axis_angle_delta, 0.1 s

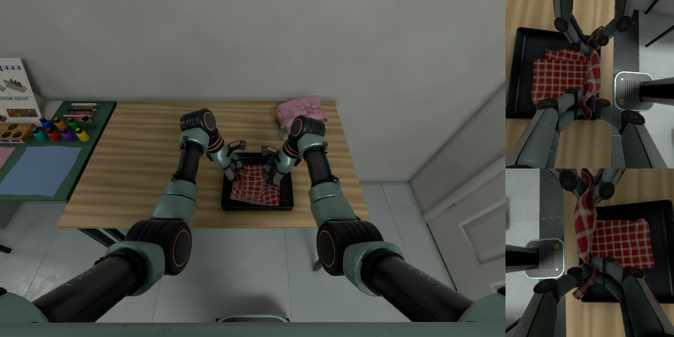R 565 -53 953, -8 40 -91, 100 0 -9, 0, tips 0 -6 144, 12 7 145, -12 7 145. L 566 45 976, -8 -41 -91, -100 0 9, 0, tips 0 3 142, 12 -6 145, -12 -6 144. Base. Head 0 54. Camera 128 0 1630, 58 0 -81, 0 -100 0

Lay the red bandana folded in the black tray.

right position: 0.4 0.0 -0.4; rotation: 0.00 -1.00 0.00 0.9; thumb: 0.0 0.8 -0.3; index: 0.0 -0.7 -0.3; middle: 0.0 -0.7 -0.3
left position: 0.5 0.1 -0.4; rotation: 0.00 -1.00 0.00 0.9; thumb: 0.0 -1.7 -1.1; index: 0.0 1.7 -0.9; middle: 0.0 1.5 -0.8
base: 0.0 0.0 0.0
head: 0.0 -0.1
